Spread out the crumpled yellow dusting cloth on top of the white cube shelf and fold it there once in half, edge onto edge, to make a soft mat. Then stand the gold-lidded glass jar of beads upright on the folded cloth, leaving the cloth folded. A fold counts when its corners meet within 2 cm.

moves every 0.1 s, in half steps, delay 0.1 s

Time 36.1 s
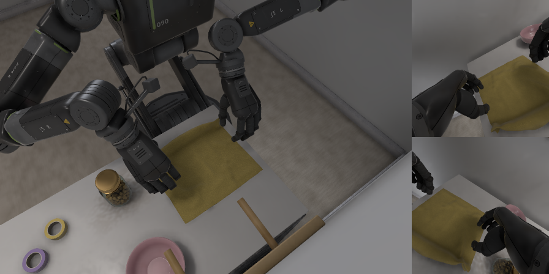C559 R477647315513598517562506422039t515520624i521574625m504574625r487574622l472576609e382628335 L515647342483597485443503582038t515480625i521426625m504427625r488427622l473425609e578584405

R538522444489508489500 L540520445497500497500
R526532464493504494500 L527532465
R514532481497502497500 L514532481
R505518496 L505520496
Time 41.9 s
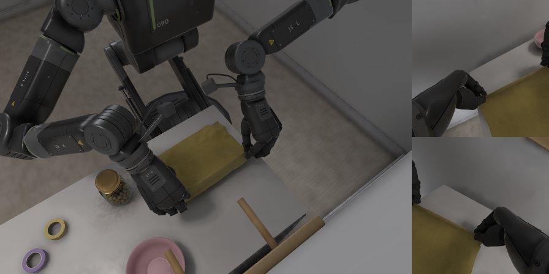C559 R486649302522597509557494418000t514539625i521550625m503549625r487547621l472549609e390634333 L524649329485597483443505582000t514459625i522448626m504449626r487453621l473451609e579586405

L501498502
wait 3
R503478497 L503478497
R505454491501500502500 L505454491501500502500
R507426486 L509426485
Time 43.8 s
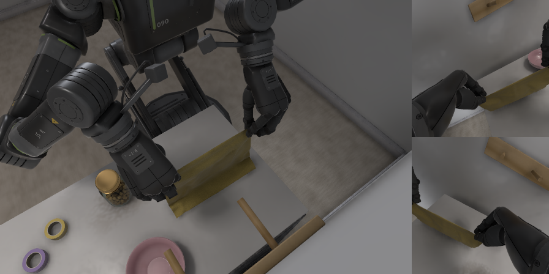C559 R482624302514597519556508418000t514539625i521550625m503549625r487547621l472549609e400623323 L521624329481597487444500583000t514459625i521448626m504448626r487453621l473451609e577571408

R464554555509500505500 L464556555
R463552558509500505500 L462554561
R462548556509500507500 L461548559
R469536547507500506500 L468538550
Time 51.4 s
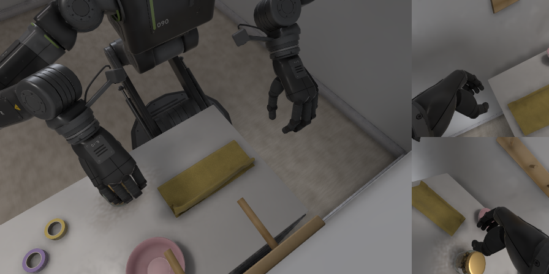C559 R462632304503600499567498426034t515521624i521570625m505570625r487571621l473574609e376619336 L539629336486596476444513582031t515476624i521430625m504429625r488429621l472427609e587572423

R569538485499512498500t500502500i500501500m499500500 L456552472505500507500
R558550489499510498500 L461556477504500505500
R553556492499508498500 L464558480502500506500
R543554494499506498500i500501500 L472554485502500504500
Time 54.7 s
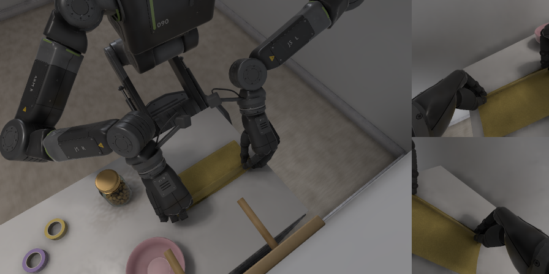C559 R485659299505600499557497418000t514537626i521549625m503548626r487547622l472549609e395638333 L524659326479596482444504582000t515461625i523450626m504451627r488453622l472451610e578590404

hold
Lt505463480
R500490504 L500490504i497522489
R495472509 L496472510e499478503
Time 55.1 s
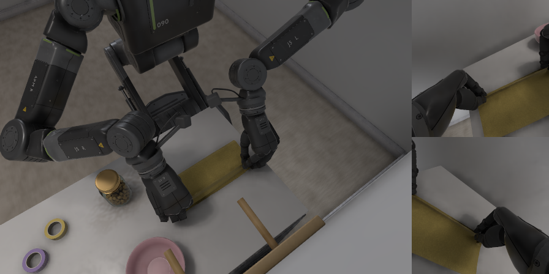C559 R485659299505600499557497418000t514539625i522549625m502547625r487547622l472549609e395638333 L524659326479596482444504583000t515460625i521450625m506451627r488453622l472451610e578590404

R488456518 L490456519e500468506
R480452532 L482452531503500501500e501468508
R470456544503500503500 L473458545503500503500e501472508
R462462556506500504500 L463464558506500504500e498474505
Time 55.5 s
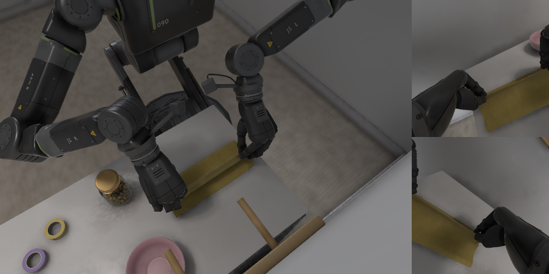C559 R482651304505600499557497418000t514539625i522549625m502547625r487547622l472549609e394636332 L521651331479596482444503582000t515460625i521450626m506450627r488453622l472451610e578584405

R457466565506500504500 L457466565506500504500e498472505
R456468567 L456468567505500502500
R465476553500500500500 L466478555499500498500
R489494520488500492500 L489496520487500490500
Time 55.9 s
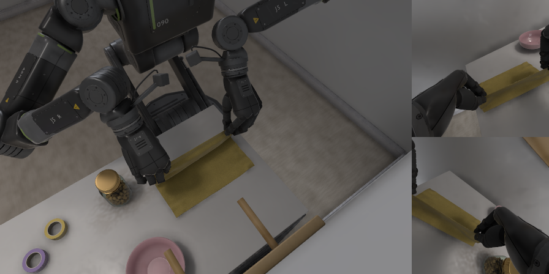C559 R473644317503600502556500417000t514539625i522549625m502547625r487547622l472549609e387631333 L512644344477596485443499582000t515460625i521450626m506450627r488453622l472451610e578579406

R508512493476500484500 L508510493475500482500
R513518480470500480500 L516518481470500480500
R515516479468500479500 L516518481468502480500e484514481
R515516479468500479500 L516518481468500480500
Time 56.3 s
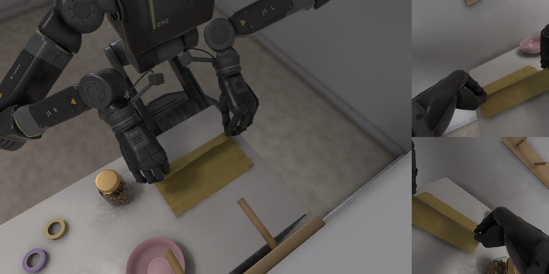C559 R474646314515598485555480419000t514539625i522549625m502547626r487547622l472549609e380631338 L513647341488594468444520581000t515460625i521450626m506450627r488453622l472451610e575580403

R516518481470500480500 L518516480470500480500
R516518481470500480500 L518518480470500480500e491548482
R514516481474500483500 L514516481474500483500e497558486
R512512487480500487500 L510512487480500487500e499550492
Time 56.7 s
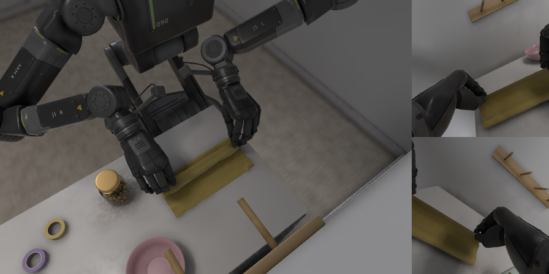C559 R478650309528589465550455426000t514540625i522549625m502547626r487547622l472549609e375635345 L517650336501586449450545574000t515460625i521450626m506450627r488453622l472451610e573586399

R508506493485500491500 L508506493487500490500e500532496
R504502498
hold
hold
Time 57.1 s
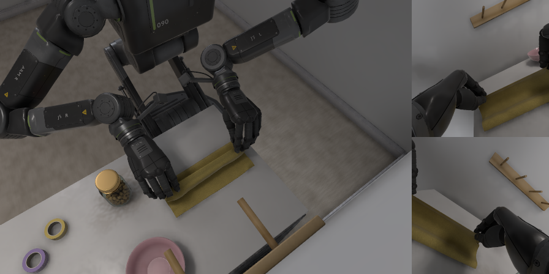C559 R479651307533585458548447430000t514540625i522549625m502547626r487547622l472549609e374639349 L518652334506582443452553570000t515460625i521450626m506450627r488453622l472451610e573593398

hold
hold
hold
hold
L502498504
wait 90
R510502487 L512504487e510518509
R521508472 L521510472e517532515
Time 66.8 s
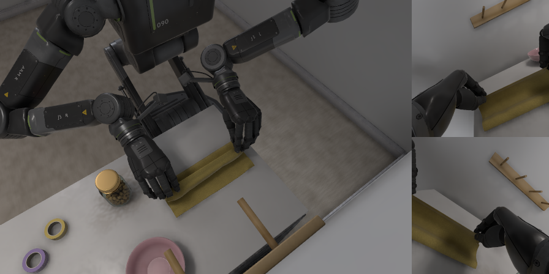C559 R479651307533585458548447430000t514540625i522549625m502547626r487547622l472549609e374639349 L518652334506582443452553570000t515460625i521450626m506450627r488453622l472451610e573593398

R524514469 L525514471
R516514476 L519516477
R508514488500500500500 L510516487501500502500
R502516499503500503500 L502516499503500503500
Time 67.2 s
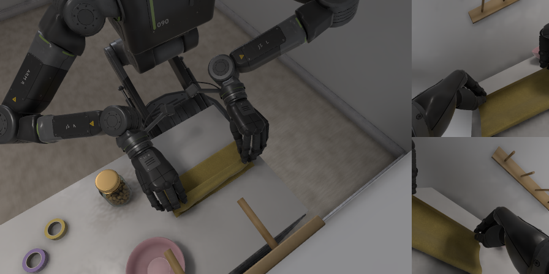C559 R484655301533585458548447430000t514540625i522549625m502547626r487547622l472549609e378643348 L523655328506582443452552570000t515460625i521450626m506450627r488453622l472451610e575598400

R498514505512500508500 L499514507509500507500
R497510508518500512500 L497510508516500513500
R496506506518500512500 L499508507518500512500e507490506
R498506505513500510500 L499506507515500509500e503488503
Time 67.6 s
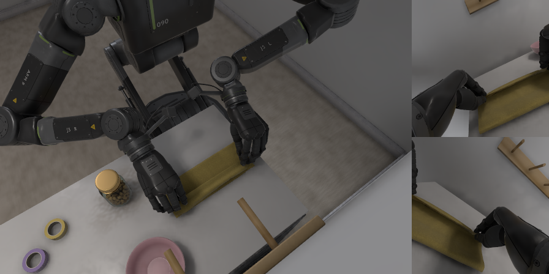C559 R483658302527590467551457425000t514540625i522549625m502547626r487547622l472549609e380642346 L522659328500587450449543574000t515460625i521450626m506450627r488453622l472451610e576600401

R498502505507500506500 L500500504509500505500
hold
hold
hold
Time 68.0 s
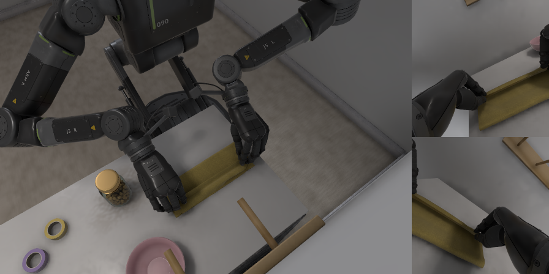C559 R483659302524593471552462424000t514540625i522549625m502547626r487547622l472549609e381641344 L522659329498589455448537577000t515460625i521450626m506450627r488453622l472451610e577598402

R498474505508500503500 L499476507506500504500
R496450510515500509500 L496452512513500510500
R490428519518500512500 L491430521518500512500e510444515
R488420529519500514500 L487422531520500513500e509436518
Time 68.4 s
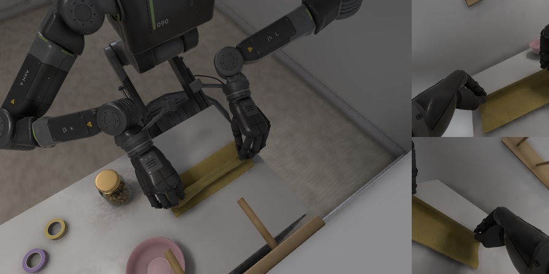C559 R482653304520595477554470421000t514540625i522550625m502547626r487547622l472548609e383639341 L521653331494592460446530579000t515460625i521449626m506450627r488453622l472451610e578595403

R481414538522500517500 L482412540521500515500e509434522
R476412548525498518500 L478412546524500516500e507440523
R472412552524500516500e537450453 L473414552524500516500e505442524
R471412555521500515500e527428455 L471414557523500514500e501444523
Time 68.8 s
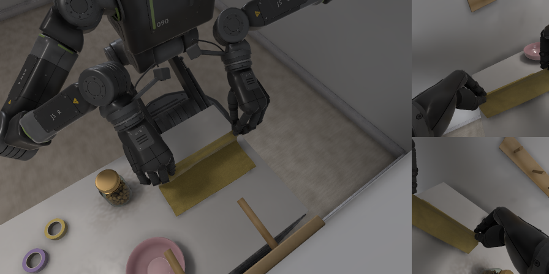C559 R477636312509599493556489418000t514540624i522550626m502547626r487547622l472548609e390631332 L516636339483596475444511582000t515460625i521449626m506450627r488453622l472451610e580581407

R469410558521500515500e518406458 L470412560521500515500e498448522
R469410558522500517500e514400464 L469412558521502515500e498452522
R471420555524500516500e514408475 L472422554521502515500
R477440544520500513500e506424487 L479442545520500511500
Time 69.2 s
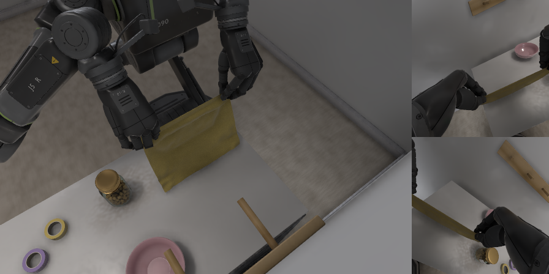C559 R470618325498600507556507418000t514540624i522550626m502547626r487547622l472548609e394614323 L509618352473596490444493582000t515460625i521449626m506450627r488453622l472451610e579570412

R495492515e482452503 L497494514511500506500
R515546483500500500500e465488514 L517546482500500500500
R528572463493500494500e470518516 L528572463491500495500
R532572457487500490500 L532572457488500492500
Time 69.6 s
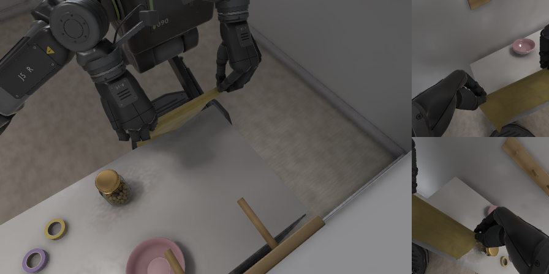C559 R470620326495599513556514418000t514541624i522550626m502547626r487547622l472548609e391604323 L509620353470595495444486582000t515460625i521449626m506450627r488453622l472451610e580569413

R533568454485500489500 L534568456485500491500
R533566454485500491500 L536568455485500491500
R534564452487500490500 L537566453485500491500
R536564451487500490500 L538566450485500491500
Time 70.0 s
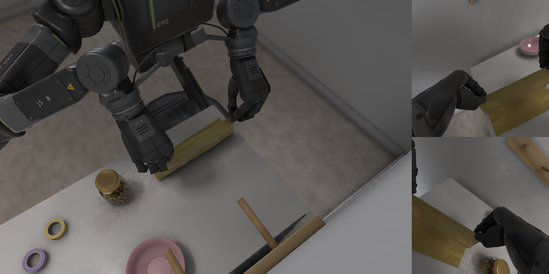C559 R477634315501600504557503418000t514541624i522550626m502547625r487547622l472548609e388610325 L516634342476596487444497583000t515460625i521449626m506450627r488453622l472451610e582579411

R535564449488500492500 L537564448488498492500e500540489
R537560448488500492500 L537562448488498492500e497538488
R537556448488500492500 L538558450488500492500e498538490
R535552449488502492500 L538554450488500492500e499540492
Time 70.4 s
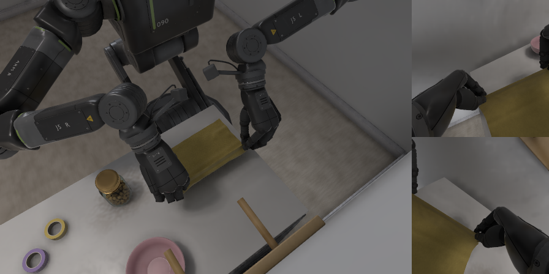C559 R485647304507600497557493418000t514541624i522550626m502547625r487547622l472548609e390617326 L524647331481596479443507582000t515460625i521449626m506450627r488453622l472451610e582587409

R536546451489502494500 L538546450489500494500e496536491
R534540452489500494500 L535540453491500493500e494532491
R530534458491500495500 L531534459491500495500e494528491
R523524467493500494500 L525524466492500497500
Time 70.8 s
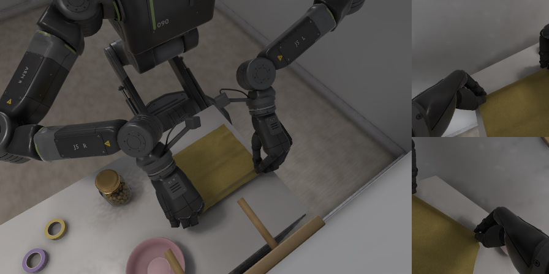C559 R492656293511599490556486418000t514541624i522550626m502547625r487547622l472548609e394623326 L531657320485595473444514582000t515460625i521449626m506450627r488453622l472451610e581594407

R512516482 L517516482
hold
R501498502
L502500504499500498500
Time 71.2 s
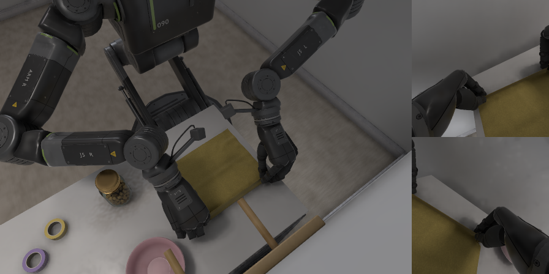C559 R495659290513598488556483419000t514541624i522550626m502547625r487547622l472548609e397625325 L534659317486595471444517581000t515460625i521449626m506450627r488453622l472451610e581597406

hold
Rt505535481m503490494r500501500l500501501 Lt505464480i497522489m499513492l500499500
R501496502t504522490i498491496m502499498r499508501l498507502 L501496502t503477489i499511495m499503496r499493501l499493501
R501492502t501497498i499509500m501514500r499518501l499518501 L501494502t501503498i499491500m498487498r499479502l498481501
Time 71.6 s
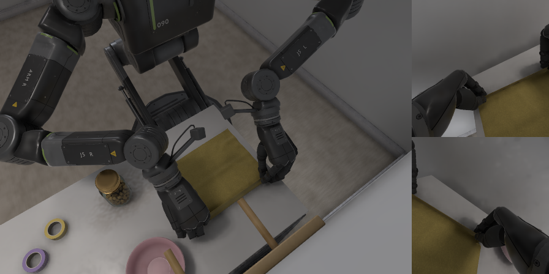C559 R495659290513598488556483419000t514540624i522550626m502547625r487547622l472550609e397625325 L534660317487595471444517581000t515460625i522449626m506450627r487453622l472451610e580597406

Rt501481500i500521500m500524501r500524500l500524500 L501492502t500519500i500481500m498481500r500479500l500476500
R501492502t501477501i499521499m501519500l501517499 L502492504t500523501i499479499m499479500
R501492502t500482501m501513499r501509499l502509499 L499492503i499485499m500488499r501492499
R499488503t500494500i500505499m501505499r501503499l501504499 L499488503t500506500i499494499m500495499r500494499l501497499
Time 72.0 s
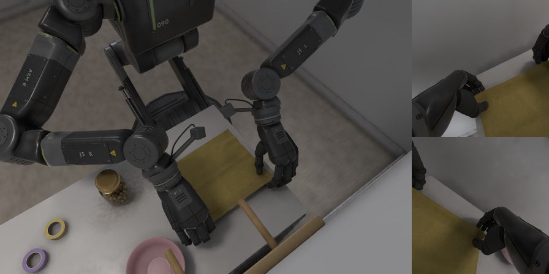C559 R495658289513598488556483419033t515523624i521571625m503570625r487572622l471573610e397625325 L534659317487595471444517581033t515477624i522429625m504429626r487431622l472426610e581597406

R500474504i500501500 L499474503i500499500m500499500
R500458506r500501500 L498458505
R494448513 L492448512e502468506
R486450525503496501500 L484450524501500502500e502466506
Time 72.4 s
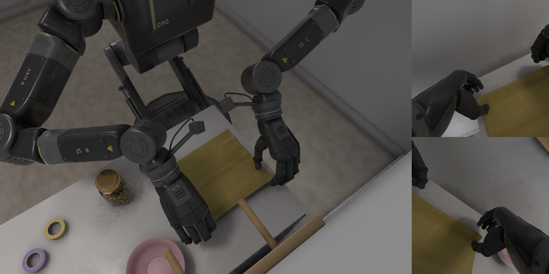C559 R495652290513598488556483419039t515520624i521574625m504573625r488574621l472576609e397624325 L534653317487595471444517581039t515480624i521426625m504426625r487426621l472425609e581594407

R473466545509488501500 L470466542505500502500e502474506
R462484561515482500500 L456484557509500505500e501486502
R456494572520480501500 L445492567509500505500e497490499
R455502574520480501500 L444502570509500505500e496496495
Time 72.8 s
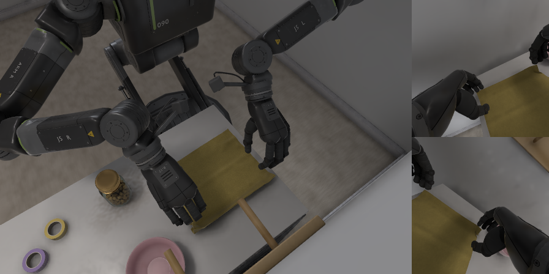C559 R488647300513599496563489423039t515520624i521574625m504573625r487574621l472576609e390619326 L526647326484595474444513582038t515480624i521426625m504426625r487426621l472424609e581589408

R462516565515486500500 L453518560506500504500e494508491
R471534551509492501500 L465534547504500505500e494520490
R484538530504496500500 L479538528
R492534516503498501500 L490532517
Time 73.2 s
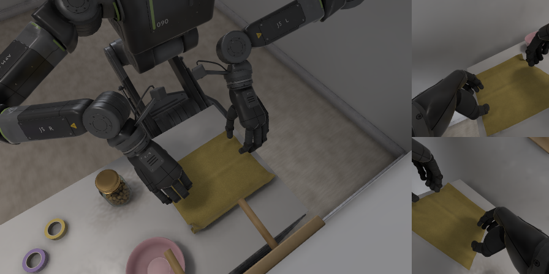C559 R481652313513599506570496428039t515520624i521574625m504573625r487574621l472576609e380615331 L517652338482596477443508582038t515480624i521426625m504426625r487426621l472424609e580590406

R497518510 L497518508
R498504505
hold
hold
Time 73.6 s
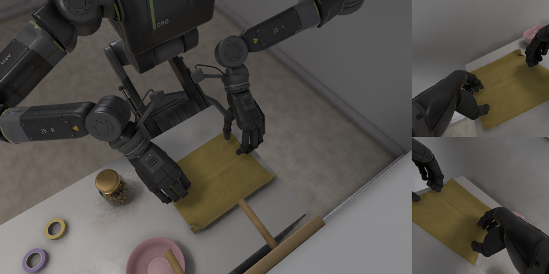C559 R480655314512599507570497429039t515520624i521574625m504573625r487574621l472576609e378615333 L516655339481596478443508582038t515480624i521426625m504426625r487426621l472424609e580593406

R501514502 L501516502
R501530502 L500532504
R496532510 L494534511
R489520520 L488520518
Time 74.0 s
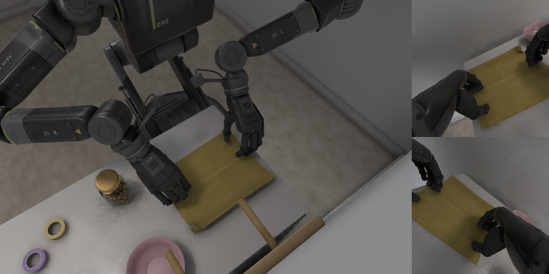C559 R480660314512599507570497429039t515520624i521574625m504573625r487574621l472576609e378616333 L516660339481596478443508582038t515480624i521426625m504426625r487426621l472424609e580596405

R482510529 L483508528e493504492
R479502534 L480504536
R478502537 L476504538
R478500537 L476502536t499504501r500501501
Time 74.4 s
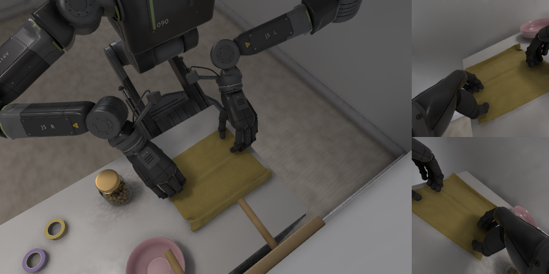C559 R476661320513599507570496429037t516522624i521574625m504573625r487574621l472576609e374615336 L513661345481596477443508582035t516477624i521426625m504426625r487425621l472424609e579598404

R479496534t499497501 L477498535t498504501
R482488529 L482490531t498505501r501502500
R492468512t499497500 L492472516e497478497
R504454494500502500500t500499500 L505456496502500499500t500501500
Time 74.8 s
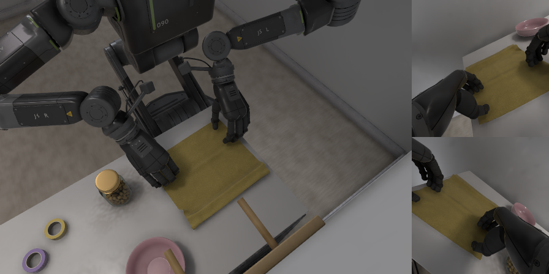C559 R472660326512599507570497428039t515520625i521574625m504573625r487574621l472576609e370611339 L508660351481596478443508582039t515481625i521426625m504426625r488426622l472424609e577599403

R518462471500512500500t500501500 L524464473506500498500t500499499
R528484452500524500500 L538484456507500495500t501498499r499499500
R531494449500524500500 L541494453505500496500
R524496458500518500500 L533496463506500498500e505488507
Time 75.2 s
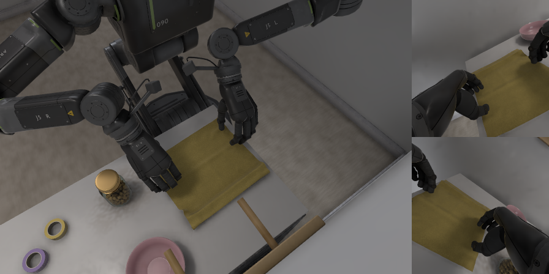C559 R476654318513599506561497421039t515520625i521574625m504573625r487574621l472576609e374613336 L514655344484597481443506582038t515480624i521426625m504426625r488426622l472424609e579593404

R513496478498510501500 L518496482e501490502
Le500496500
hold
hold
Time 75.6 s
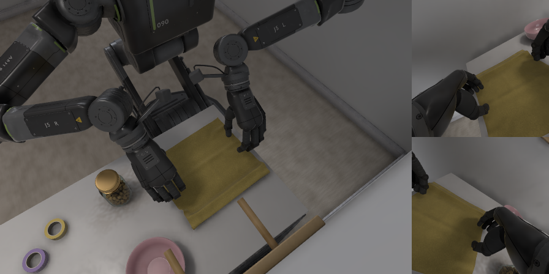C559 R478654314513599505557496418039t515520625i521574625m504573625r487574621l472576609e379617333 L517654340484597483444505582038t515480624i521426625m504426625r487426622l472424609e579592405

R507516495500498500500 L506516498500498500500
R512532487500496500500 L509532494500496500500
R515538483500494500500 L510538494500494500500
R513532484500494500500 L509532496498494501500
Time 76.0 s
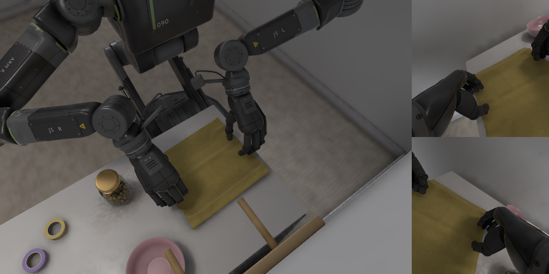C559 R480659312513599505558496419039t515520625i521574625m504573625r487574621l472576609e380618332 L518659339485597483442505581038t515480624i521426625m504426625r487426622l472424609e579594405

R508518493 L506518500
hold
hold
Lt499500501
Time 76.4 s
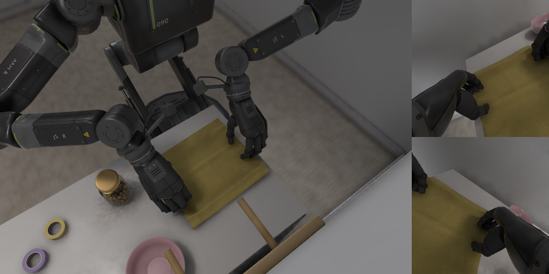C559 R481661310513599506560497420040t515519625i521574625m504573625r487574621l472576609e381620332 L519661339485597482440505580038t516480624i521426625m504427625r487426621l472424609e579597405

Rt500504500i500498500m500498500r500497500l500497500 Lt499499501i500502500m500502500r500502500l500503500
Rt500506500i500495500m500496500r500495500l500494500 Lt499496500i500504500m500505500r500505500l500505500
Rr500495500 Lt499495500i500504500l500505500
Ri500496500m500496500r500495500l500495500 Li500504500m500505500r500505500l500505500
Rt500506499i500496500m500496500r500495500l501495500 Li500504500m500505500r500504500l500505500
